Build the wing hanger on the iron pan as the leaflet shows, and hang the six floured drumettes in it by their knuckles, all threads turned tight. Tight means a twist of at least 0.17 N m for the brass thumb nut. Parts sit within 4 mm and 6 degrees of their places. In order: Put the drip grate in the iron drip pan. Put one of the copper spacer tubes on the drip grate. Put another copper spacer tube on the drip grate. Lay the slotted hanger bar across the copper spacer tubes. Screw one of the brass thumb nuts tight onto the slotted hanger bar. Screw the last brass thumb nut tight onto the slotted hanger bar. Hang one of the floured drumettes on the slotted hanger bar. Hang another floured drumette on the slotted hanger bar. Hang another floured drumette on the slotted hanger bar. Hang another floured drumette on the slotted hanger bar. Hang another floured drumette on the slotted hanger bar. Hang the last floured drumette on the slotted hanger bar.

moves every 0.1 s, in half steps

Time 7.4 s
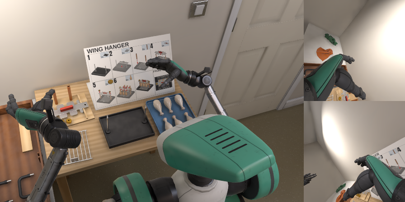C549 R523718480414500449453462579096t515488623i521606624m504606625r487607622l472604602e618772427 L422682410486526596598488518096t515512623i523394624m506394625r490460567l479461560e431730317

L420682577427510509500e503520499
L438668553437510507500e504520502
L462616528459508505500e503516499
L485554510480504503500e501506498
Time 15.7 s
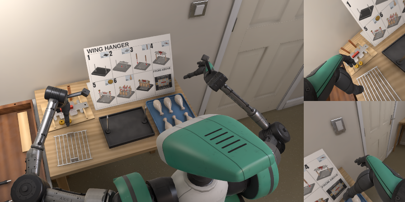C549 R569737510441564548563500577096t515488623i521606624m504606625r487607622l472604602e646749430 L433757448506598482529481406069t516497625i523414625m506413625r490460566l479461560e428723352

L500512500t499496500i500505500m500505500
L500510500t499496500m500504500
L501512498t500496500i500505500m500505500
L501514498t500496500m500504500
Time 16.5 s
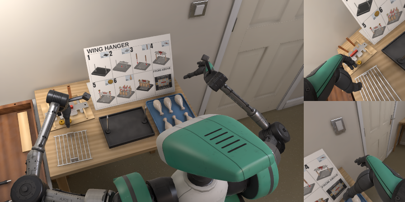C549 R569737510441564548563500577096t515488623i521606624m504606625r487607622l472604602e646749430 L433762448505598482529481406048t515487625i523424625m506424625r490460566l479461560e428724351

L500514500t500496500i500505500m500505500
L500516500t500496500
L500516500t500495500i500505500m500505500
L500518500t500495500
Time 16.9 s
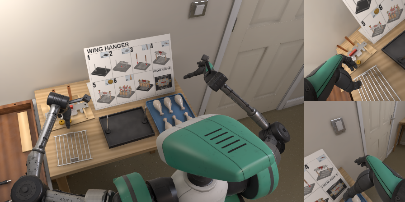C549 R569737510441564548563500577096t515488623i521606624m504606625r487607622l472604602e646749430 L433765448505598482529481406037t515482625i523429625m506429625r490460566l479461560e428725351

L500520500t500495500i500505500m500505500
L500524500t500495500
L500530500t500495500i500504500m500504500
L501536498t500495500m500502500
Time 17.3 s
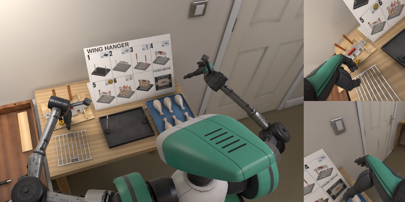C549 R569737510441564548563500577096t515488623i521606624m504606625r487607622l472604602e646749430 L433771448505598481529481406027t515476625i523434626m506434625r490460566l479461560e428726350

L500538500t500498500
L500524500t500491498i500504499m500504499r500500499l500500498
L500510500t500498500i501500500m500501500r499500500l501500500
Lt500499500i500499500m500499500
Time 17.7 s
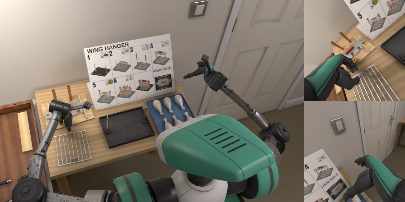C549 R569737510441564548563500577096t515488623i521606624m504606625r487607622l472604602e646749430 L433775448505598482529481406020t515471624i524436625m506436625r490460566l479461560e428727350

Lr500500501l500500501
Lm500499500
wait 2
L496522503
L493544508
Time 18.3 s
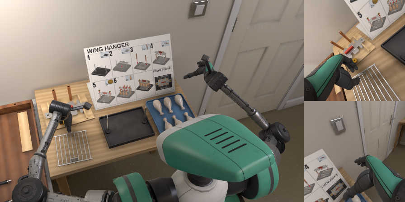C549 R569737510441564549563500577096t515488623i521606624m504606625r487607622l472604602e646749430 L432778449505598482529481406022t515472624i523435625m506435625r490460566l478461560e428728350

L496552507
L500542504
L500532500
L498522499
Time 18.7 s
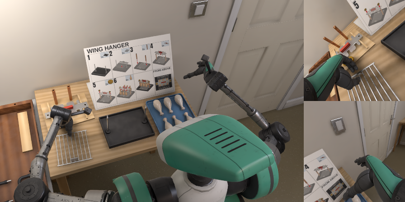C549 R569737510441564548563500577096t515488623i521606624m504606625r487607622l472604602e646749430 L432786449505598481529481406022t515472624i523435625m506435625r490460566l478461560e428731351

L500510500
hold
hold
Lt500497500i500503500m500502500
Lt500495500i500505500m500505500
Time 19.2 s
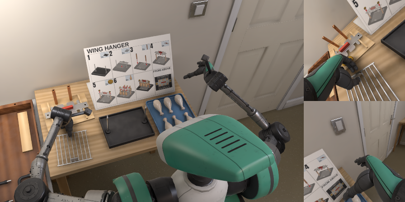C549 R569737510441564548563500577096t515488623i521606624m504606625r487607622l472604602e646749430 L432787449505598482529481406021t515471624i523435625m506435625r490460566l478461560e428731351

hold
Lt500496500i500505500m500505500
Lt500501500i500505500m500505500
Li500505500m500505500
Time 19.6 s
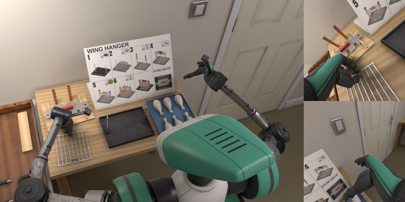C549 R569737510441564548563500577096t515488623i521606624m504606625r487607622l472604602e646749430 L432787449505598482529481406011t515468625i524442626m506441625r490460566l478461560e428731351

Li500505500m500505500
Li500505500m500505500
Li500505500m500505500
Lt500494499i500502499m500502499r500500499l500500499
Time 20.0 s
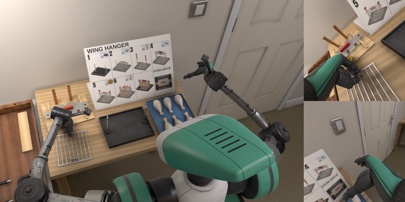C549 R569737510441564548563500577096t515488623i521606624m504606625r487607622l472604602e646749430 L432787449505598482529481406007t515469624i524447626m506448625r490460566l478461560e428731351

Lt500491498i499503498m500501498r500500498l501500498
Lt501489497i499503498m500502498r500500497l501500497
Lt501491498i499504499m500503499r500500497
Lt501491498m499504499r500500497l500500497
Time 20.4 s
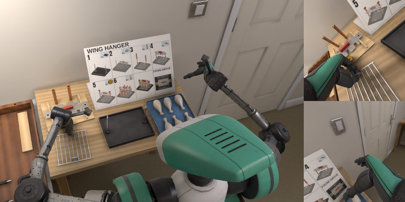C549 R569737510441564548563500577096t515488623i521606624m504606625r487607622l472604602e646749430 L432787449505598482529481406001t515464624i523449625m507448624r490460563l479461557e428731351

Lt501490497i499505498m499505498r500500497
Lt501488496i499506497m499506497l500499498
Lt501487496i498507497r500499498l500499498
Lt501486495m500506497r500499498
hold
Lt502484495i498508497m499507497r500499498l500499498
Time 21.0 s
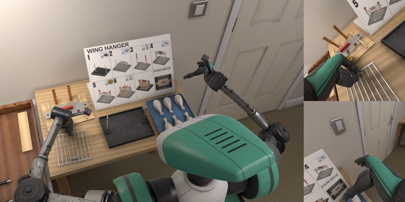C549 R569737510441564548563500577096t515488623i521606624m504606625r487607622l472604602e646749430 L432787449505598482529481406000t515464624i523449625m507449624r490459559l478460554e428731351

Lt502483494i498509497m499508496
Lt502482493i498509496r500499498
hold
hold
L500482500r499499499l500499499
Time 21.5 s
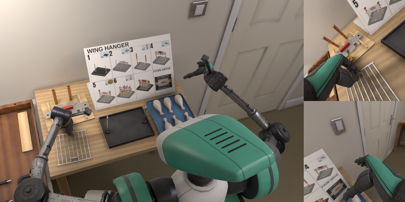C549 R569737510441564548563500577096t515488623i521606624m504606625r487607622l472604602e646749430 L432787449505598482529481406000t515464624i523450625m506449624r490458557l478459552e428731351

L500464500
L500446500
L502438496e497478501
L505426491e496472498
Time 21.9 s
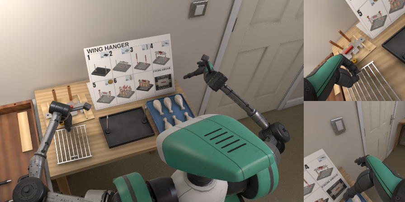C549 R569737510441564548563500577096t515488623i521606624m504606625r487607622l472604602e646749430 L432776449505598482529481406000t515465624i523450625m506449624r490457556l478458551e428728351

L509418482
L514410474
L517404468498498499500
L518402467
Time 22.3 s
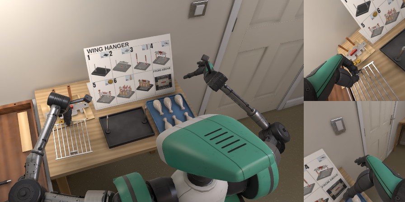C549 R569737510441564548563500577096t515488623i521606624m504606625r487607622l472604602e646749430 L435758444505598482530481406000t515465624i523450625m506449624r490457556l478458551e427723348

L518402467498498499500
L522402468498498499500
L529404472
L547412484498498499500
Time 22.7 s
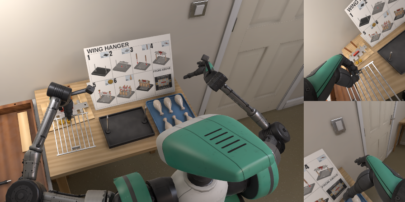C549 R569737510441564548563500577096t515488623i521606624m504606625r487607622l472604602e646749430 L439739438505598482531481407000t515465624i523450625m506449624r490457556l478458551e427719347

L564424498498498499500e506474535
L579448518498498499500
L588468531498498499500
L593488543498498499500
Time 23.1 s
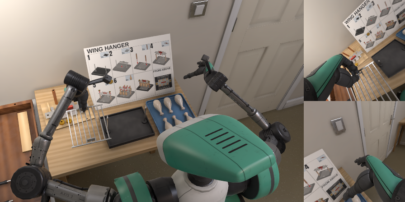C549 R569737510441564549564500577096t515488623i521606624m504606625r487607622l472604602e646749429 L455730442506598482532481407000t515465624i523450624m506449624r490457556l478458551e429715356

L593494548
L593500548498498499500
L593500548e536484576
L590502548500498500500e539484571
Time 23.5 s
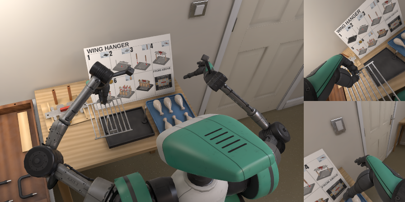C549 R569738510441564549564500577096t515488623i521606624m504606625r487607622l472604602e646749429 L474730452506598482533480408000t515465624i523450624m506449624r490457556l478458551e435713372

L586508551500498500500t502480493i498507497m499508496r500499499e543488568
L575522559500496500500
L561540564
L534558568
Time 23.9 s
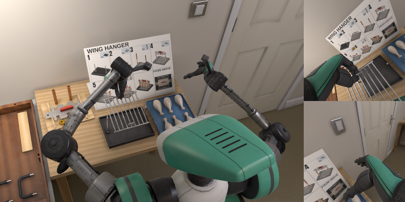C549 R569737510441564549564500577096t515488623i521606624m504606625r487607622l472604602e646749430 L488736464506598482535481408000t515465624i522450625m506449624r490457556l478458551e444712385

L513570568501498498500
L497578564
L492578557
L493578539500498500500
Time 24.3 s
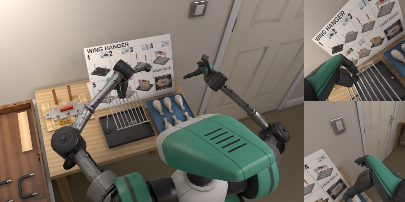C549 R569737510441564548563500577096t515488623i521606624m504606625r487607622l472604602e646749430 L488751477507598482536480409000t515465624i522450625m506449624r490457556l478458551e449718392

L495576522e504526505
L496572507
L496566500
L498554499
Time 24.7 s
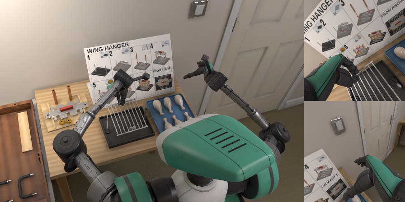C549 R569737510441564548563500577096t515488623i521606624m504606625r487607622l472604602e646749430 L487766478507598482537480409000t515465624i522450625m506449624r490457556l478458551e449724392

L498540499
L500520500
hold
hold
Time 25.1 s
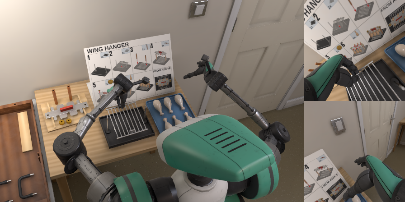C549 R569737510441564548563500577096t515488623i521606624m504606625r487607622l472604602e646749430 L487770478507598482537481409000t515465624i522450625m506449624r490457556l478458551e449726391

hold
hold
L500498500t501480492i499507497
L501500498
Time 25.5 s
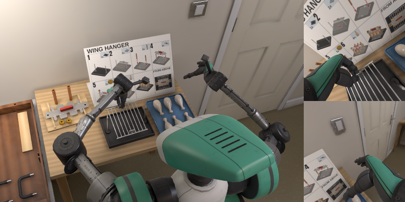C549 R569737510441564548563500577096t515488623i521606624m504606625r487607622l472604602e646749430 L487770478507598482537481409000t515465624i523450625m506449624r490457556l478458551e449726391

L502510496500504500500
L504522493500506500500
L503532495498506499500
L502534496
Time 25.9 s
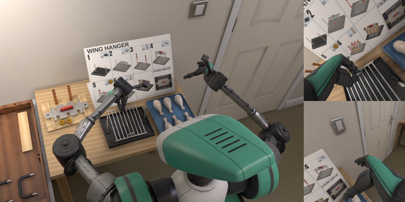C549 R569737510441564548563500577096t515488623i521606624m504606625r487607622l472604602e646749430 L488775478506598481533480408000t515465624i523450625m506449624r490457556l478458551e449728391

L500532500
L500528500
L501524498
L501520498502500501500t501485495i499505498m499507496
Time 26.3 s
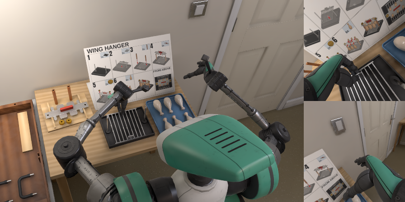C549 R569737510441564548563500577096t515488623i521606624m504606625r487607622l472604602e646749430 L488781478506598481533480408000t515464624i523450625m506449624r490457556l478458551e449731390

L500512500t500495499i500502500m500502499e498498499
L500504500500500500500t500501500i500499500m500499500
Lt500502500m500498500
Lt500502500i500498500m500498500
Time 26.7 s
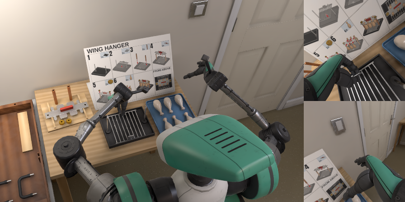C549 R569737510441564548563500577096t515488623i521606624m504606625r487607622l472604602e646749430 L488782478506598482533481408003t515466624i523448625m506448625r490457556l478458551e449731390

Lt500502500i500498500m500498500
Lt500504500i500494500m500494500r500501501l500501501
Lt500501500i500493500m500493500r500501502l501502504
Lr500502506l500501503
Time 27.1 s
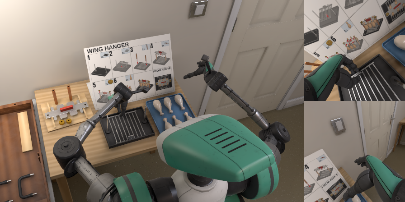C549 R569737510441564548563500577096t515488623i521606624m504606625r487607622l472604602e646749430 L488782478506598482533481408012t515469624i523442625m506441624r490458557l478459553e449731390

Lt500498500m500497501r500501504l501502505
Li500498500r500501507l500500503
Lr500501505l500500503
Lr500501503l500500502
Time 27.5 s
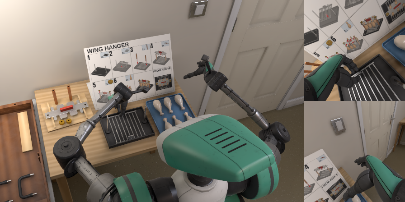C549 R569737510441564548563500577096t515488623i521606624m504606625r487607622l472604602e646749430 L488782478506598482533481408013t515467624i523439625m506439625r490460565l478460557e449731390

Lr500500502
Lr500500501
Ll501500501
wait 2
L501480498l500501501
L501460498
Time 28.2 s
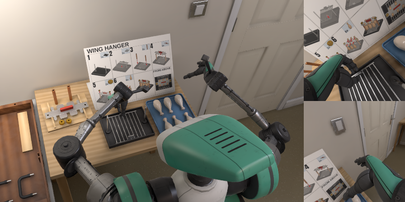C549 R569738510441564548563500577096t515488623i521606624m504606625r487607622l472604602e646749430 L488780478506598482534481408013t515467624i523439625m506439625r490460566l479461559e449731390

L500440500
L501434498
L501438498
L501454498
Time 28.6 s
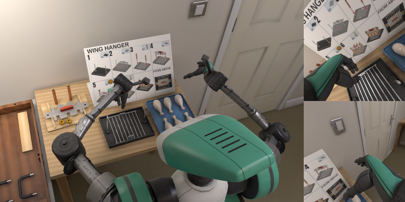C549 R569737510441564548563500577096t515488623i521606624m504606625r487607622l472604602e646749430 L488768477506598482533481408013t515467624i523439625m506439625r490460566l478461560e448726391

L500476500
hold
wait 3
Lt500501500i500498501
Lt500511502i500487503m499507494
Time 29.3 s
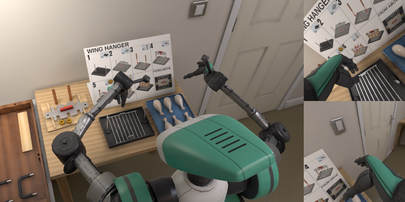C549 R569737510441564548563500577096t515488623i521606624m504606625r487607622l472604602e646749430 L488766477506598482533481408013t515467624i523439625m506439625r490460566l478461560e449725391

Lt500526503i497472503m499518475
Lt500538500i494463499m499517459
Lt500534496i494469495m501508460
Li494483495m501500477
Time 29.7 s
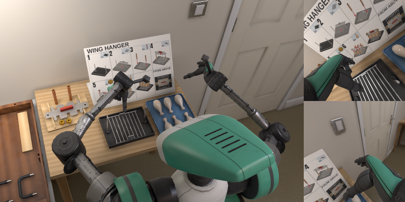C549 R569737510441564548563500577096t515488623i521606624m504606625r487607622l472604602e646749430 L488766477506598482533481408058t515503626i518401626m505458585r490460566l478461560e449725391

Lm501500492
Lm500499496
hold
hold
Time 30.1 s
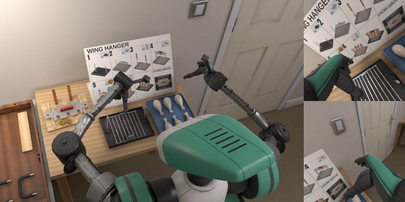C549 R569737510441564548563500577096t515488623i521606624m504606625r487607622l472604602e646749430 L488766477506598482533481408069t515512623i515399625m506456575r490460566l478461560e449725391

L496498500501498498500t501496501i500499500
L476494503506494494500t500498501i500498500
L453488507510490490500t500495501i500499500
L439486508514488487500t500497501i500501500e467500464
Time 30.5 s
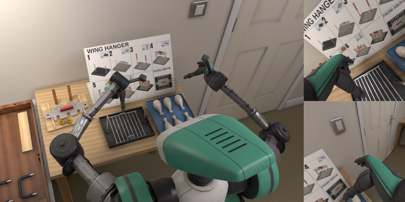C549 R569738510441564548563500577096t515488623i521606624m504606625r487607622l472604602e646749430 L484765478510598485536483408067t515509624i515398625m506456575r490460566l478461560e446726389

L437486507514488487500t500495501i500502501
L437488507514488487500t500496501i500503501
L439488508514488487500t500491501i500508502m500500498r500500498l501500498
L439488508517488486500t500497500i500504500m500501500r501500500l501500500
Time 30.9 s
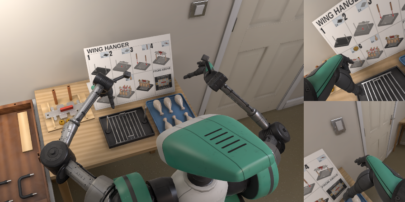C549 R569737510441564548563500577096t515488623i521606624m504606625r487607622l472604602e646749430 L472763480520598496542488410059t515503625i515402626m506456574r490460566l478461559e441726382

L439488508517486486500t500498499i500501499r500500501
L440488506514486487500t500500499i500500499m500500501r500500501l500500501
L440488506514488487500t500498499i500503499
L439488508514488487500t500495500i500505500
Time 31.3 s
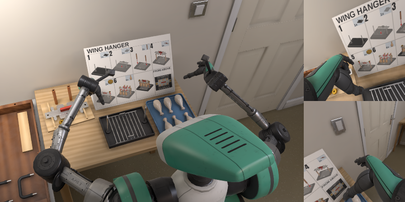C549 R569737510441564548563500577096t515488623i521606624m504606625r487607622l472604602e646749430 L460760482529595508549493413054t515500624i515406626m506457574r490460566l479461560e437728375

L439488508514488487500t500495500i500504500
L442488507514488487500t500495500i500505500
L439488508517486486500t500495500i500505500m500500499r500500499l500500499e488500475
L442490507515486485500t500498500i500501500m501500500r499500500l500499500
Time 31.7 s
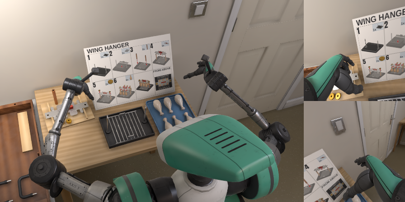C549 R569737510441564548563500577096t515488623i521606624m504606625r487607622l472604602e646749430 L448758485536591521556496417044t515494624i515412625m506456574r490460566l479461560e434729371

L440488506514486487500t500495500i500505500m501500500r499500500
L442490507514488487500i500505500m500500501
L439488508516488488500t500496500m499500500
L439490508514488487500t500496500i500505500r501500500l501501500
